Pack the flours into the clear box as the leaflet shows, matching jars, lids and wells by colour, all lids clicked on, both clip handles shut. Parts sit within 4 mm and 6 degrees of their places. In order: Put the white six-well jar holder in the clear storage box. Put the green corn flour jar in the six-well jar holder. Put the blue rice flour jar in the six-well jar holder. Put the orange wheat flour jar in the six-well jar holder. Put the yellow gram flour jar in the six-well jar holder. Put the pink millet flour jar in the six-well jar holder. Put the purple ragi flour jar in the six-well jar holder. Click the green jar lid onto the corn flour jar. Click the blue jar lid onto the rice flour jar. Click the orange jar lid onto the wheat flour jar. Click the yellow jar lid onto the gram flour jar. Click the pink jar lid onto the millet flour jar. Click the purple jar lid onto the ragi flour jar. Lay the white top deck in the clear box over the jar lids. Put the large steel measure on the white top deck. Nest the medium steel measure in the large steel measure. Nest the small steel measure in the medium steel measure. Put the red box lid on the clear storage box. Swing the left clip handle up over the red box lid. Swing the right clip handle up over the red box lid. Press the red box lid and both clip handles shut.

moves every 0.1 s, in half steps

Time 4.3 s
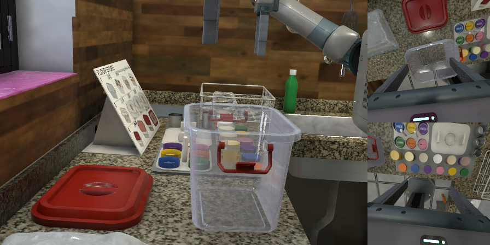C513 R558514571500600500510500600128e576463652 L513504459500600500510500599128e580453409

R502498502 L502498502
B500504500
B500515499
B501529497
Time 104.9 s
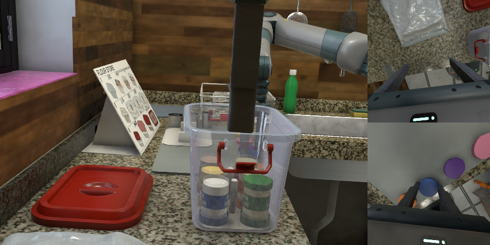C513 R554588545500600500573500568058e574491622 L517521362500600500514500599128e591483331

R491390469e503428478
R486380460e500424468
R485378457e498424465
R484378455500498500500e498430463
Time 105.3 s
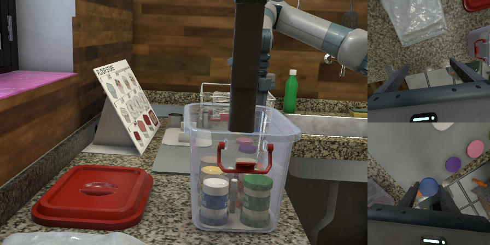C513 R551568538500600500573500569058e575478617 L517521362500600500514500599128e591483331

R484378455e499432460
R484380453e499432456
R481386445e494436447
R474406426e477444428
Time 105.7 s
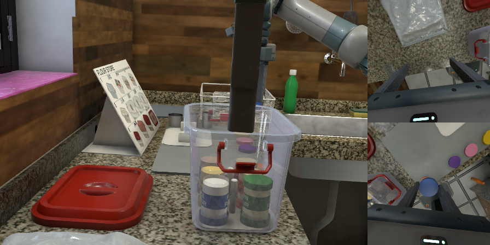C513 R548547530500600500572500569058e575465609 L517521362500600500514500599128e591483331

R465432406500498500500e458458409
R459462389e444472395
R455482382e439484386
R456494380e440494383
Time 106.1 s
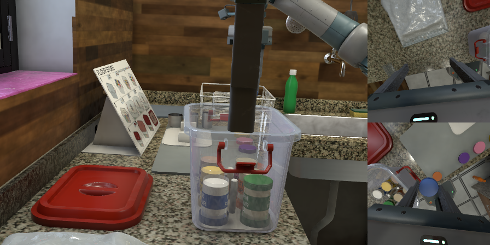C513 R541538511501600501572499570058e566459591 L517521362500600500514500599128e591483331

R455498378e446498381
R455498378497498503500e452504381
R453498379e458508379
R454498380e462514378
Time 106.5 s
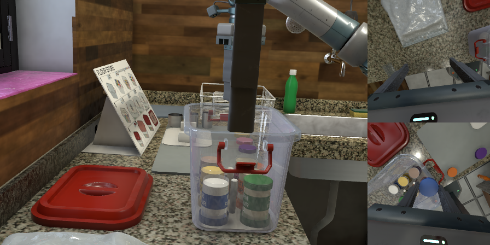C513 R532537489501600501571499570058e557459569 L517521362500600500514500599128e591483331

R454498380498498501500e467518374
R454498380
R453498379499498503500
R454498380
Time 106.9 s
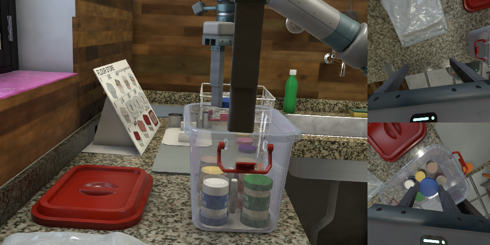C513 R523537467501600500570499571058e552462547 L517521362500600500514500599128e591483331

R455496384
R462496403
R472498427
R484498461
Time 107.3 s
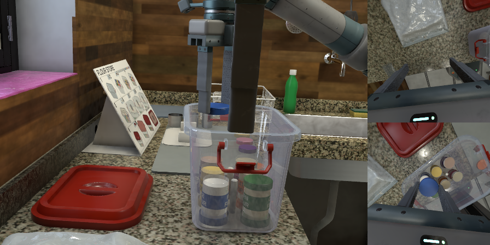C513 R516537448501600500570499571058e551467526 L517521362500600500514500599128e591483331

hold
hold
hold
R503498501
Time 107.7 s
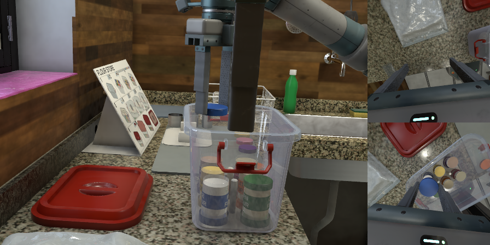C513 R515537446500600500570500571058e551468524 L517521362500600500514500599128e591483331

R502502499
R507518495496498499500
R513540489491498499500e489518510
R519566483485500499500
